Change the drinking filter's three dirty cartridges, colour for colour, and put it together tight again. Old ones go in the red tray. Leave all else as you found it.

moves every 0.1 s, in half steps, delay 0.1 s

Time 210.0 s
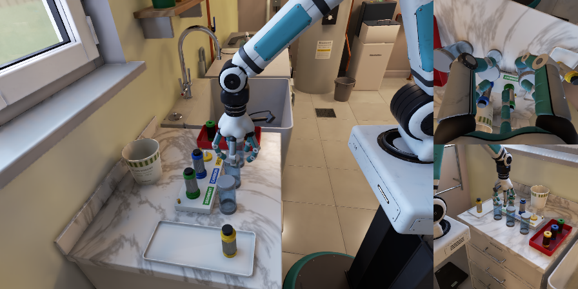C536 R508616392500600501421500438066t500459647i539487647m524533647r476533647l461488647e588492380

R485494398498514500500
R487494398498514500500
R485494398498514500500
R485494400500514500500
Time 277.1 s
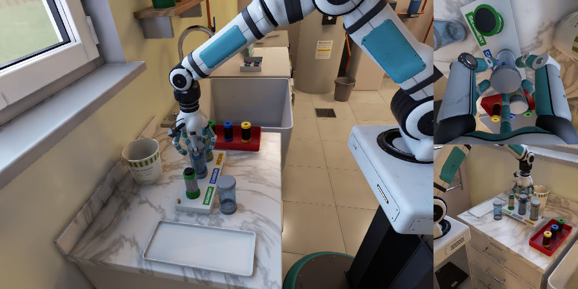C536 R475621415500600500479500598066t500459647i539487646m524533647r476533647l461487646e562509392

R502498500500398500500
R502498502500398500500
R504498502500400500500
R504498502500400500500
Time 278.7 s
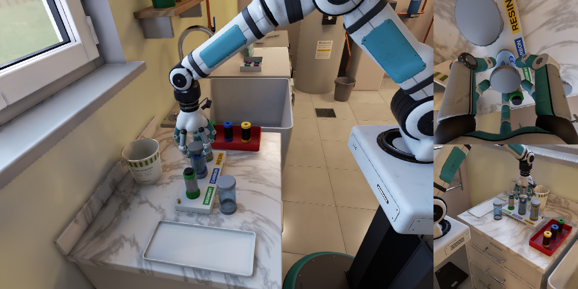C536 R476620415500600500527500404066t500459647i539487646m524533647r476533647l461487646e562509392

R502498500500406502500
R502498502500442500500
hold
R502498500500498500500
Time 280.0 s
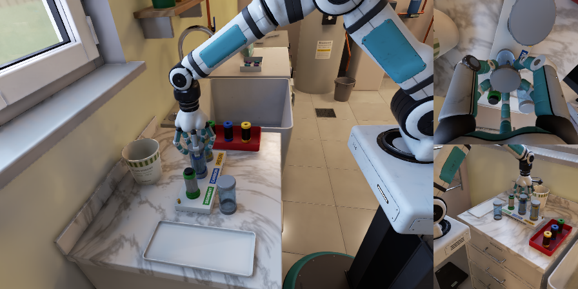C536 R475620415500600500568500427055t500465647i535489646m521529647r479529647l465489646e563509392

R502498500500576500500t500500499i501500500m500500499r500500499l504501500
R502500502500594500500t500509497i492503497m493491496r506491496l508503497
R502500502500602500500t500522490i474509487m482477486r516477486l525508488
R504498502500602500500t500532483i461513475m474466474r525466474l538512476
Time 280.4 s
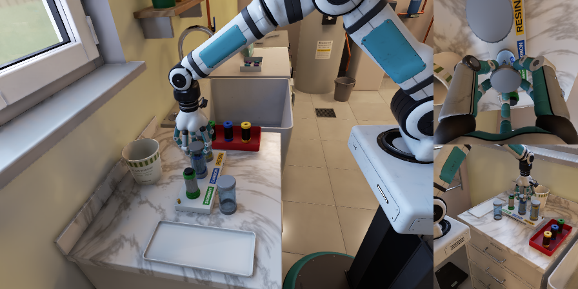C536 R475620415500600500513500401053t500466647i533489646m521528646r480528646l468489646e562509392

R504498500500602502500t500534480i458514471m473463470r526463470l541513472
R504498500500602502500
R502496500500602500500t500533481i460513472l540513473
R502496500500604500500r527464470
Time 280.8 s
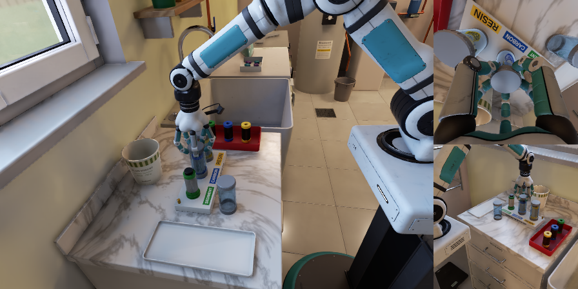C536 R475621415500600500439500420050t500468646i531490645m520527646r480527646l469490645e563509392

R502496500500604500500
R502496500500602500500
R502496500500602500500
R502496500500602500500
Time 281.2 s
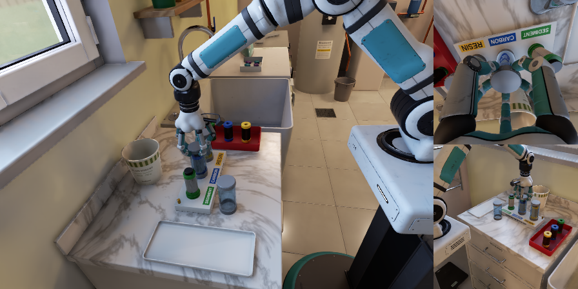C536 R475621415500600500401500487050t500467646i531489645m520527646r481527646l469490645e562509392

R502496500500602500500
R502496500500602500500
R502496500500604500500
R502496500500604500500
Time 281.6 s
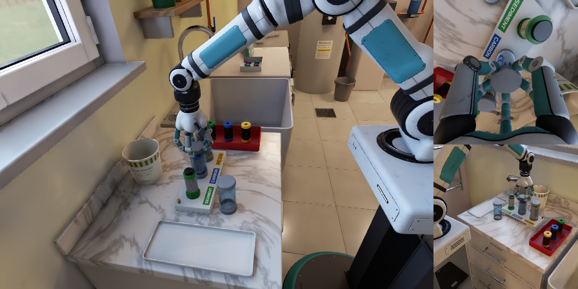C536 R475621415500600500420500560050t500467646i531489645m520527646r481527646l469490645e562509392

R502496500500602500500
R502496500500602500500
R502496500500602500500
R502496500500602500500
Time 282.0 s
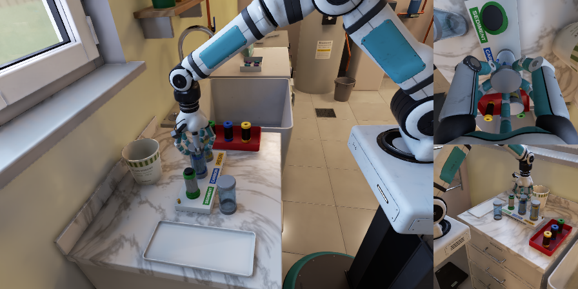C536 R475621415500600500486500599050t500467646i531489645m520527646r481527646l469490645e562509392

R502496500500602500500
R504496500500604500500
R504498500500604500500
R502498502500602500500
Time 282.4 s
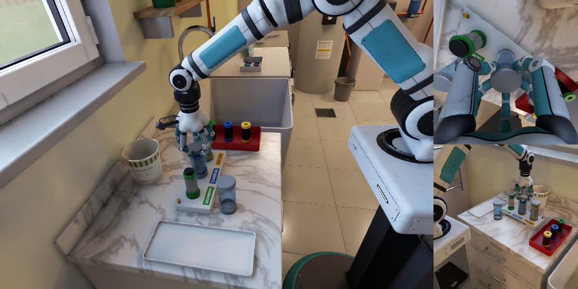C536 R475621415500600500561500580050t500467646i531489645m520527646r481527646l469490645e562510392

R502496502500602500500
R504496500500602500500i460514472r527464470
R504496500500602500500
R504496500500572500500
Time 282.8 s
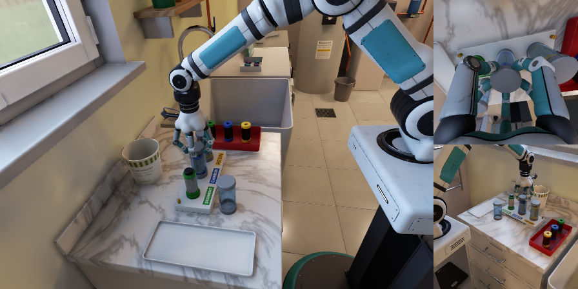C536 R475621415500600500599500514050t500467646i531489646m520527646r481527646l469490645e562510392

R504496500500530500500
hold
hold
R504496500500496500500t500522490i471511485m481474484r519475484l528509485
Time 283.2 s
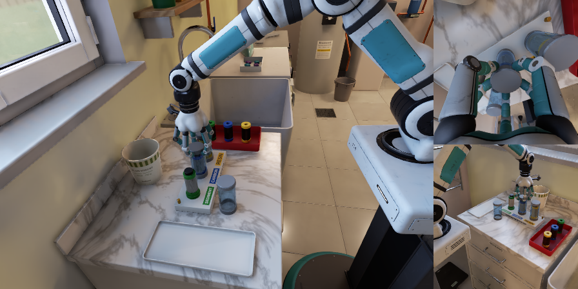C536 R475621415500600500600500491050t500467646i531489646m520527646r481527646l469490645e562509392

Rt500506498i492503497m495493497r505493497l507502497
R504496500500496500500t500499500i500499500m500500501r501500500l500501500
Rm501500500r500501500l499500500
R502498502500496500500i500500499m500500499
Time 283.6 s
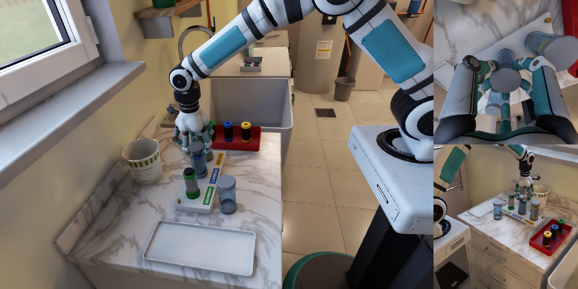C536 R475621415500600500600500493054t500465647i533488646m521528647r480528647l467489646e562509392

R502498502500494500500t500500499m500500499r500501499
R502498500498482500500t500497499i502500499m502503499r499503499l498500499
R502498500498462502500t500495500i505499500m503505500r497505500l495499500
R502498502500434502500t500495500i506498500l494499500
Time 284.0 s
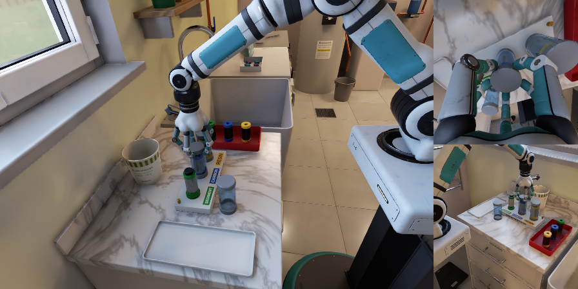C536 R475621415500600500600500504058t500463646i535488646m522530646r479530646l466489646e562510392

R504498502500410500500i504499501m501502501l496499501
R502498500500400500500i501500501
R502498500500400500500r499500500
R502498502500400500500t500500501
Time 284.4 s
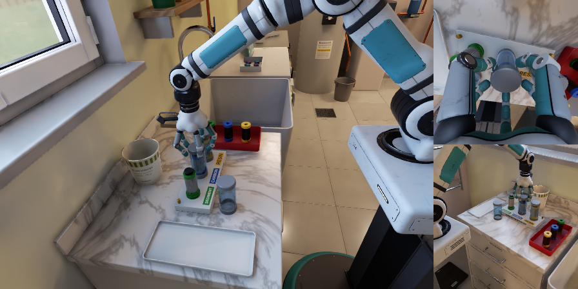C536 R475621415500600500575500566066t500459646i539487646m524533647r476533646l461488646e562510392

R502498502500398500500
R502498500500398502500
R502498500500398502500
R504498500500398500500
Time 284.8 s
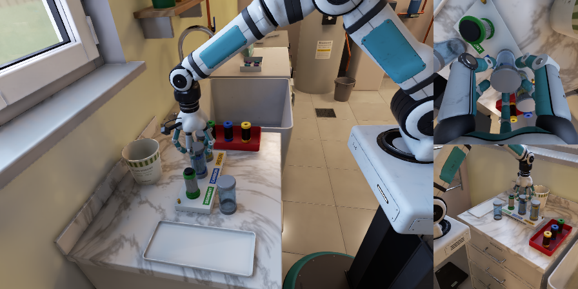C536 R475621415500600500507500600066t500459647i539487647m524533647r476533646l461488647e562509392

R504498502500400500500
R502498502500400500500
R502498502500398500500
R502500500500398500500
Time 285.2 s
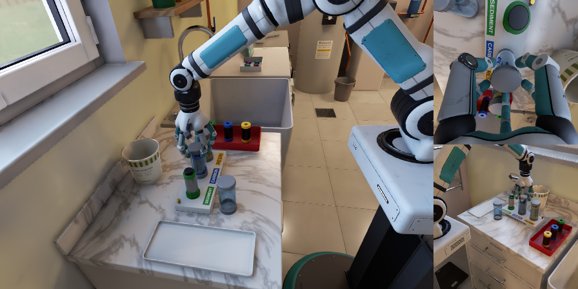C536 R475621415500600500428500570066t500459647i539488647m524533647r476533646l461488647e562509392

R502498500500400500500
R502498500500398500500
R502498500500398500500
R504498502500400500500
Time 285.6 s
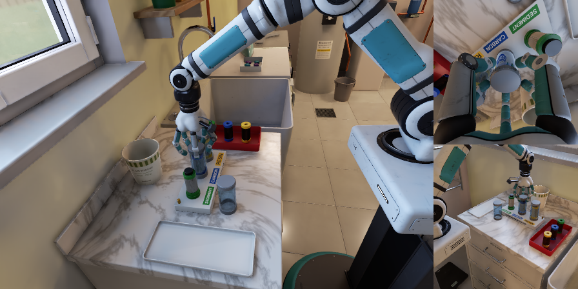C536 R475621415500600500400500509066t500459647i539488647m524533647r476533646l461488647e562509392

R504498502500400500500
R502498502500398500500
R502498500500398500500
R502498500500398500500
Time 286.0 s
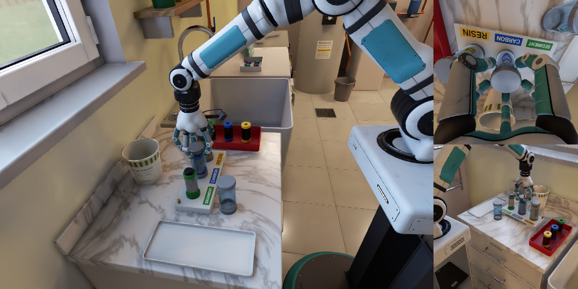C536 R475621415500600500422500437066t500459647i539488647m524533647r476533646l461488647e562510392

R502498500500398502500
R502498500500398502500
R502498502500400500500
R502498502500400500500
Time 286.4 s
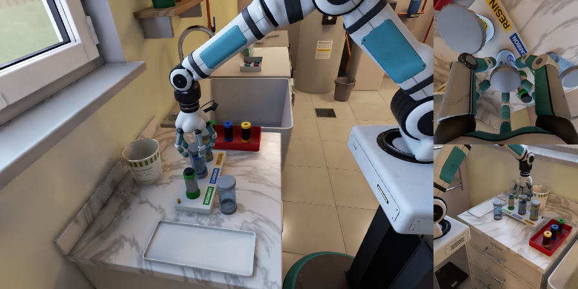C536 R475621415500600500489500401066t500459647i539488647m524533647r476533646l461488647e562509392

R502498500500398500500
R504498500500398500500
R504498500500406502500
R502498502500442502500
